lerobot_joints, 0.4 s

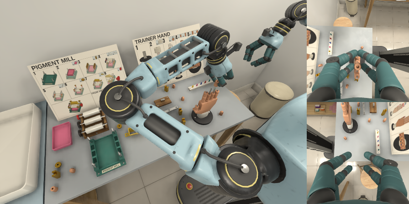R joints 91 80 -73 115 -59 86 -140, 404 -242 237, 1 50 -87, 100 -2 0, 26, tips 18 -21 131, 19 21 131, -19 21 131, -19 -21 131. L joints 102 39 -80 120 -69 72 -96, 354 -13 259, -1 -48 -88, -100 0 1, 0, tips 19 6 131, 19 -7 131, -19 -15 131, -19 14 131. Torso joints 668. Base. Camera 60 401 676, 57 -23 -79, -41 -91 -3
{"right_j1.pos": 90.5, "right_j2.pos": 79.6, "right_j3.pos": -73.4, "right_j4.pos": 114.7, "right_j5.pos": -59.2, "right_j6.pos": 86.5, "right_j7.pos": -140.3, "right_grip.pos": 24, "right_thumb_x.pos": 18.4, "right_thumb_y.pos": -21.3, "right_thumb_z.pos": 131.2, "right_index_x.pos": 18.6, "right_index_y.pos": 21.2, "right_index_z.pos": 130.8, "right_middle_x.pos": -18.6, "right_middle_y.pos": 21.3, "right_middle_z.pos": 131.1, "right_ring_x.pos": -18.6, "right_ring_y.pos": -21.2, "right_ring_z.pos": 131.1, "left_j1.pos": 102.1, "left_j2.pos": 39.0, "left_j3.pos": -79.5, "left_j4.pos": 120.3, "left_j5.pos": -68.8, "left_j6.pos": 72.0, "left_j7.pos": -96.1, "left_grip.pos": 0, "left_thumb_x.pos": 18.6, "left_thumb_y.pos": 6.0, "left_thumb_z.pos": 130.7, "left_index_x.pos": 18.6, "left_index_y.pos": -7.2, "left_index_z.pos": 130.7, "left_middle_x.pos": -18.6, "left_middle_y.pos": -15.1, "left_middle_z.pos": 130.9, "left_ring_x.pos": -18.6, "left_ring_y.pos": 14.4, "left_ring_z.pos": 131.3, "t1.pos": 667.6, "forward.pos": 0.0, "left.pos": 0.0, "turn_left.pos": 0.0}

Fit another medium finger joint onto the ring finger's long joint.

{"right_j1.pos": 90.5, "right_j2.pos": 79.6, "right_j3.pos": -73.4, "right_j4.pos": 114.7, "right_j5.pos": -59.2, "right_j6.pos": 86.5, "right_j7.pos": -140.3, "right_grip.pos": 24, "right_thumb_x.pos": 18.4, "right_thumb_y.pos": -21.2, "right_thumb_z.pos": 131.4, "right_index_x.pos": 18.6, "right_index_y.pos": 21.3, "right_index_z.pos": 130.8, "right_middle_x.pos": -18.6, "right_middle_y.pos": 21.1, "right_middle_z.pos": 131.2, "right_ring_x.pos": -18.6, "right_ring_y.pos": -21.4, "right_ring_z.pos": 131.2, "left_j1.pos": 100.3, "left_j2.pos": 39.6, "left_j3.pos": -79.5, "left_j4.pos": 120.8, "left_j5.pos": -69.5, "left_j6.pos": 69.9, "left_j7.pos": -98.0, "left_grip.pos": 0, "left_thumb_x.pos": 18.6, "left_thumb_y.pos": 4.0, "left_thumb_z.pos": 129.8, "left_index_x.pos": 18.6, "left_index_y.pos": -3.3, "left_index_z.pos": 128.9, "left_middle_x.pos": -18.6, "left_middle_y.pos": -9.4, "left_middle_z.pos": 129.0, "left_ring_x.pos": -18.6, "left_ring_y.pos": 8.4, "left_ring_z.pos": 129.3, "t1.pos": 667.6, "forward.pos": 0.1, "left.pos": -0.1, "turn_left.pos": 0.0}
